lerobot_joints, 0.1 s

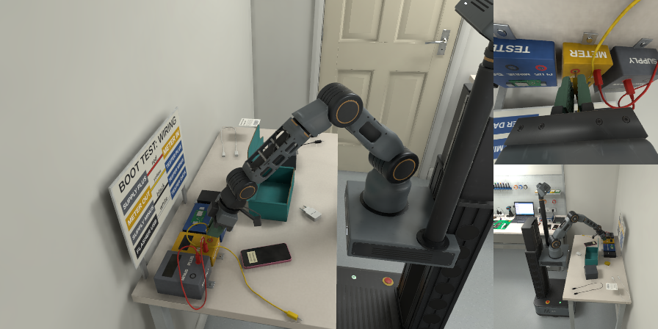R joints -28 37 94 -14 21 22, 585 263 902, 47 15 -87, -31 95 0, 11. Torso joints 463. Base. Camera 306 1020 1682, 18 -81 -56, -98 -19 -4
{"j1.pos": -28.2, "j2.pos": 36.7, "j3.pos": 93.7, "j4.pos": -13.9, "j5.pos": 20.9, "j6.pos": 21.6, "grip.pos": 11, "t1.pos": 463.1, "forward.pos": 0.0, "left.pos": 0.0, "turn_left.pos": 0.0}

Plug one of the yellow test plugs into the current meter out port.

{"j1.pos": -28.2, "j2.pos": 37.3, "j3.pos": 93.8, "j4.pos": -14.3, "j5.pos": 20.3, "j6.pos": 22.0, "grip.pos": 0, "t1.pos": 463.1, "forward.pos": 0.0, "left.pos": 0.0, "turn_left.pos": 0.0}
